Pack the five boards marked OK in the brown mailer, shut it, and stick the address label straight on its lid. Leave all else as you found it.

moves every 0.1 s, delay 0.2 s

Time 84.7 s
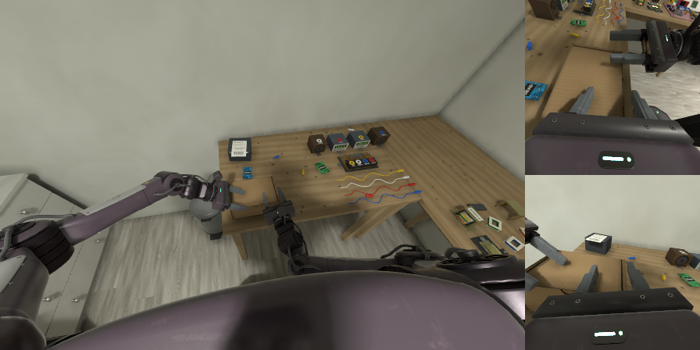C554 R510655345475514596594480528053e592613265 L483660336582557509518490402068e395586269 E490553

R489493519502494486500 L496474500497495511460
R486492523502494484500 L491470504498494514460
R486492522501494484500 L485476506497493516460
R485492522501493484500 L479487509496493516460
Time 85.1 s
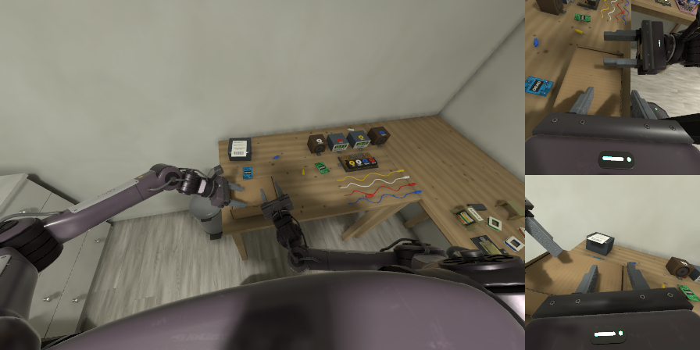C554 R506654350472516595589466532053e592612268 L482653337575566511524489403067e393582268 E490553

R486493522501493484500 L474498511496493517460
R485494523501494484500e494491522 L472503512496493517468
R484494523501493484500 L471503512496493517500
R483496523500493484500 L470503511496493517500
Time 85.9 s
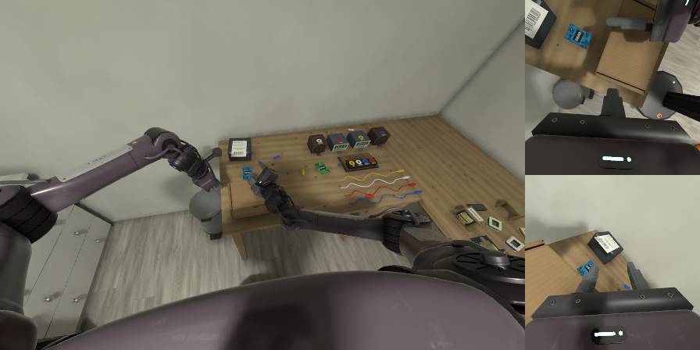C554 R492650371463529588554429546053e587606284 L458650347531594514547497412000e395570277 E490553

R481506524501493484500
R480510526501493485500
R479513527500493485500
R480513525501492485500
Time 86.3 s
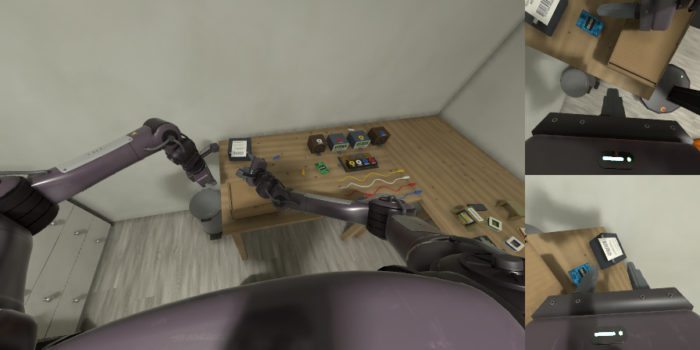C554 R483653383463538585530418549053e579604292 L453648349522597513551500414000e397567280 E490553

R483511523501492485500
R485508521501494488500
R487506518500497492500
R493503509500498496500
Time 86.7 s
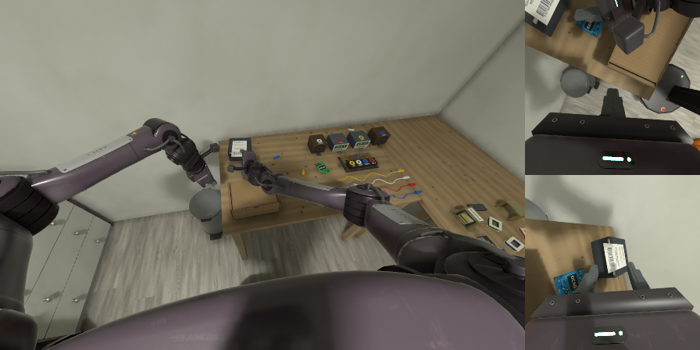C554 R475658395463545581505414550053e566601299 L453648349522597513551500414000e397567279 E490553

hold
R502499499500500500500
hold
hold
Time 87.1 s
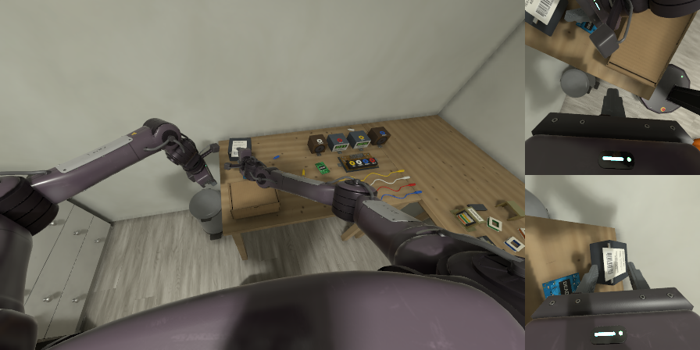C554 R472660398463547580499413550053e558599302 L453648349522597513551500414000e397567279 E490553

hold
hold
R501498498
hold
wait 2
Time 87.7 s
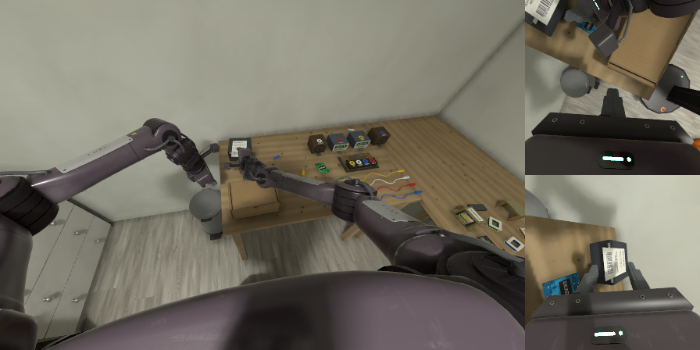C554 R472660398463547580499413550053e558599302 L453648349522597513551500414000e397567279 E490553

R498504508
R496509517
R495510519
R497509516
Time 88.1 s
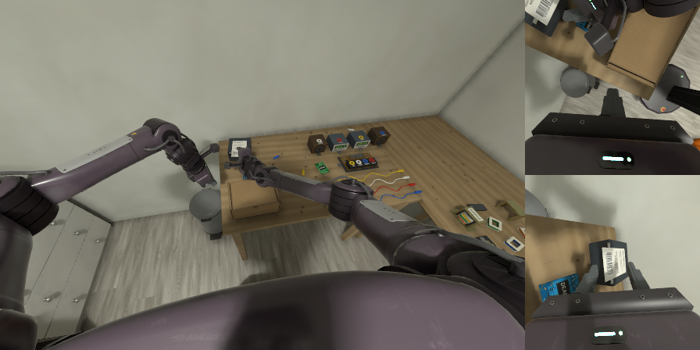C554 R471661401463547580499413550053e556599302 L453648349522597513551500414000e396567280 E490553

R499504508
R501500501
hold
R502498498500500500460
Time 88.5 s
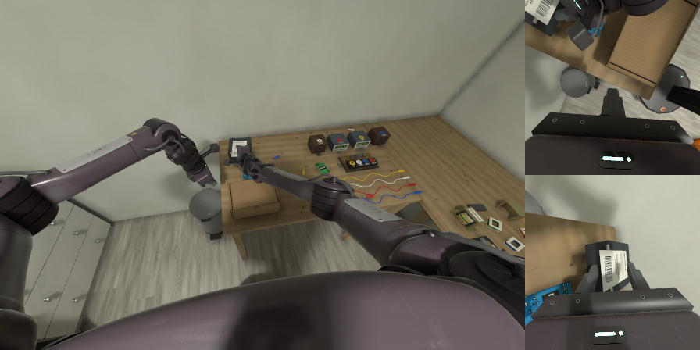C554 R470665407463547580499413550053e544597302 L453648349522597513551500414000e397567279 E490553

R502498498500500500460
R501498498500500500460
hold
R501499498500500500460
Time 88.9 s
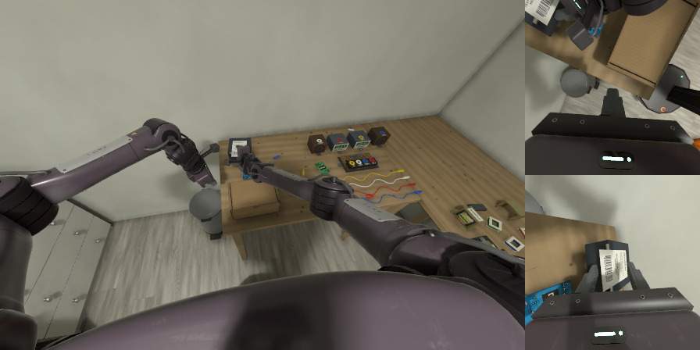C554 R470665407463547580499413550053e543597302 L453648349522597513551500414000e397567279 E490553

R502498498500500500463
hold
hold
hold
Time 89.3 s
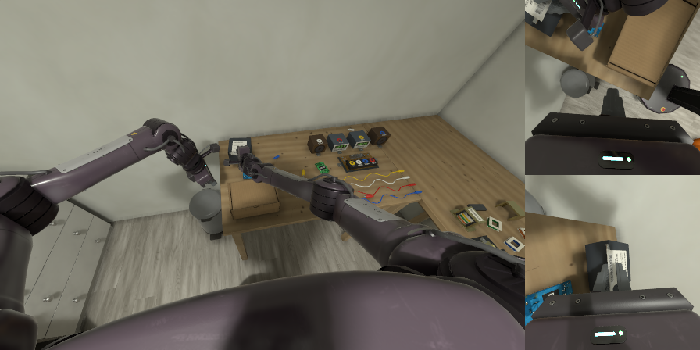C554 R470665407463547580499414550013e544597302 L453648349522597513551500414000e397567279 E490553

hold
R501496498501500500500
R501482493502499500500
R502467486503498500500e535496507
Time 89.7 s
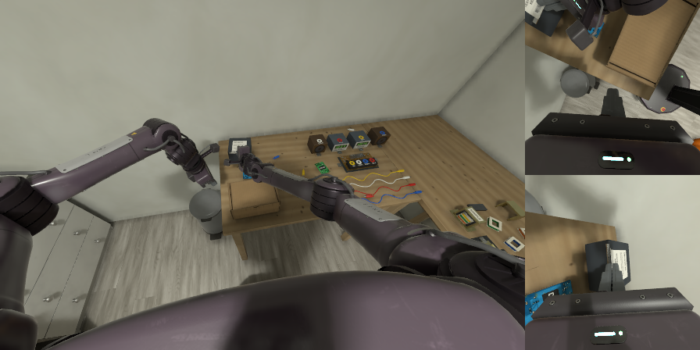C554 R470665407463547580499413550000e544597302 L453648349522597513551500414000e397567279 E490553

R504457478505498501500e544494507
R507454472507497501500 L501499498500500500500e503497504
R511464463508496501500
R515478457509496502500
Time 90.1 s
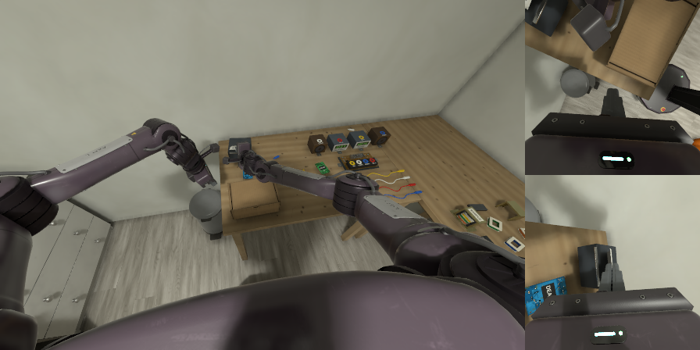C554 R471650400461542582498411545000e558596304 L453648348522597513551500414000e397566279 E490553

R517495452509496502500
R518505451508497502500 L501499499
R518508449507497502500
R517508448507497502500
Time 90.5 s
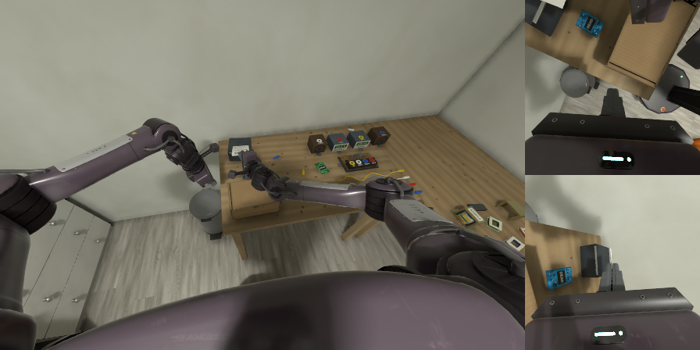C554 R477643381455531584498406533000e577596301 L453648349522597513551500414000e396565280 E490553

R517508449507497501500e515506485
R518508449507498500500e513506486
R519507449507498500500e513507484
R518508451506497499500e512507483
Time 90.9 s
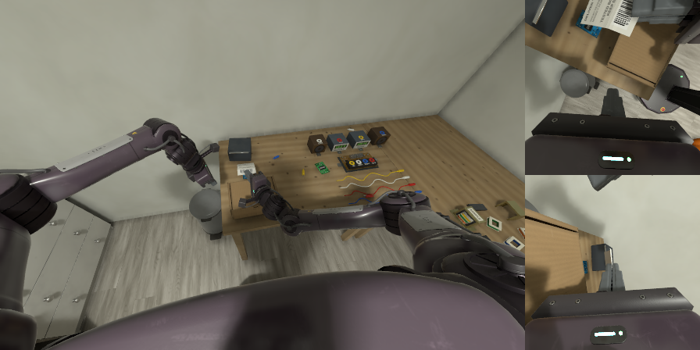C554 R485647359451522584498403524000e586599294 L453648349522597513551500414000e396566280 E490553

R513513464504498499500e505508487
R507519478502499500500
R503520488
R501517493
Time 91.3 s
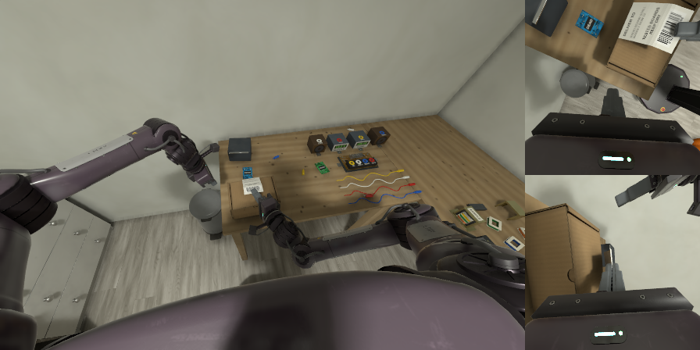C554 R492652341449517584496402518000e591602287 L453648349522597513551500414000e396565280 E490553

R500510496
hold
hold
hold
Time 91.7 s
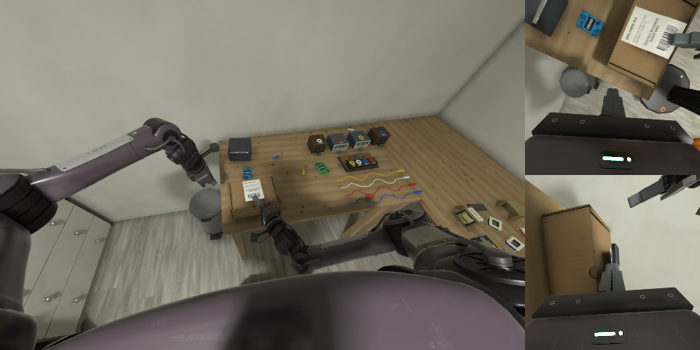C554 R492658339448516584497402517000e589605284 L453648349522597513551500414000e397565280 E490553

L516503503
R500500498 L532506508
R501500498 L544508512
L549509513500499500500
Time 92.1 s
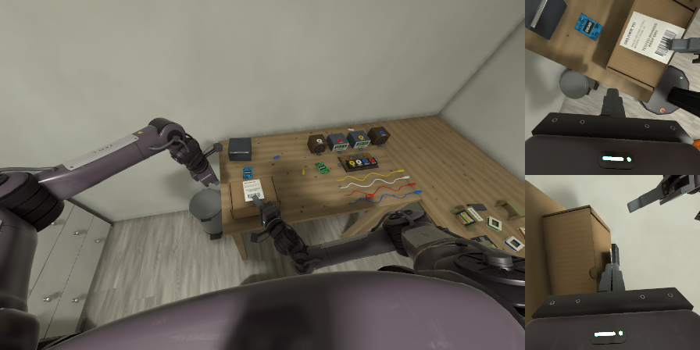C554 R492658339448517584496402517000e590605284 L458649351523597513551500414000e399566282 E490553

L550510512
L547512511
L538516509
L527520505
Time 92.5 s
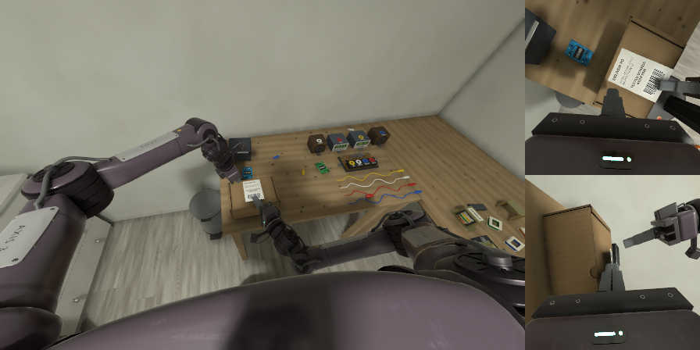C554 R492658338448517584497402517000e589605284 L478654356522597513551499414000e414570291 E490553

L513517502
L504510500
L499505498
R499498499500500500512
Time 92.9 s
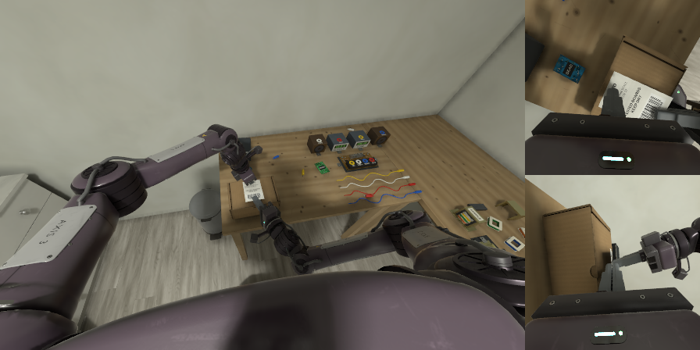C554 R492658338448517584497402517000e589605284 L488662359522597513551500414000e428573294 E490553

hold
hold
hold
hold
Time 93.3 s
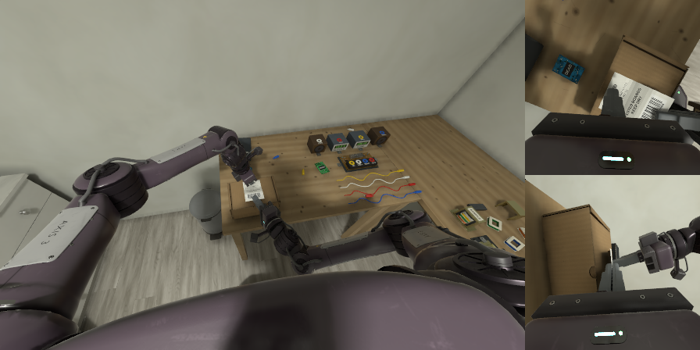C554 R492658339449517584497402517000e589605284 L489662359523597513551500414000e429574294 E490553

hold
R500499497
R502497488
R505495479500500500540
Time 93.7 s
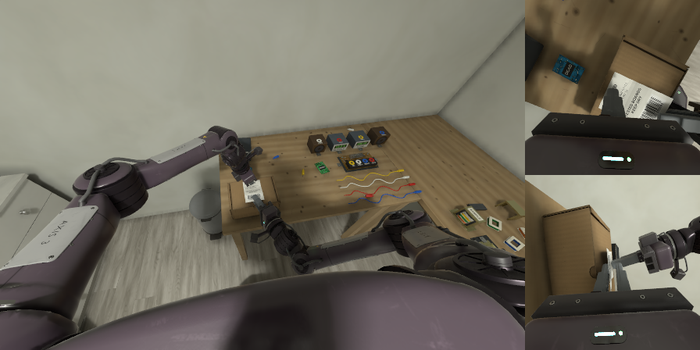C554 R492658338448517584497402517012e589605284 L489662359523597513551500414000e429574294 E490553

R513490478501500500540
R522486483501500500540 L499500498
R531480491500500500540e527478499 L499495497
R539477498500500500540e533470500 L500490493
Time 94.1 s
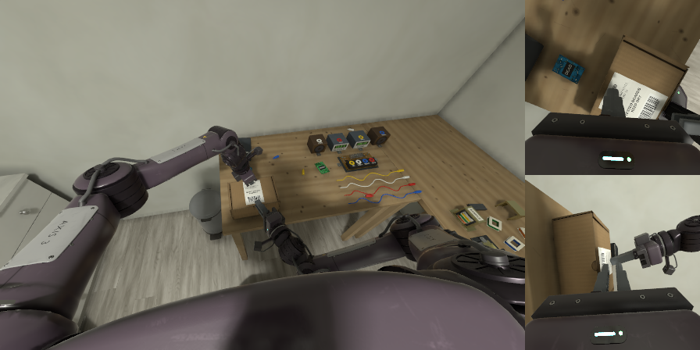C554 R497655331448516584497402517012e592605282 L489662359523597513551500414000e429574294 E490553

R542475501500500500540e536466496 L503491481e487497498
R541475500501500500535e535464492 L505498469
R536477499 L504505473
R528482499 L502510484
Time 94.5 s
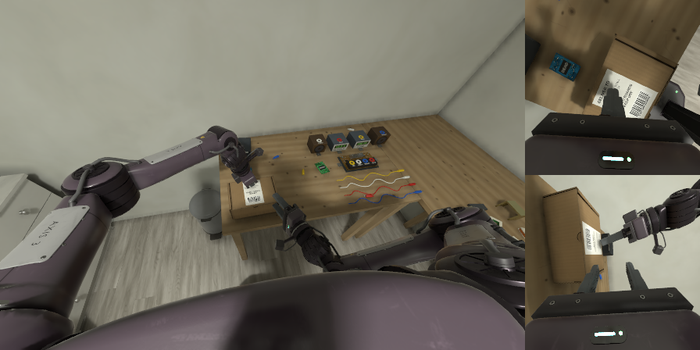C554 R514645330449517584496402518052e607592279 L490660353522597513551500414000e425573293 E490553

R515490500 L500507494500499500500
L499501498
L499494497
R499500499500500500500 L500489493
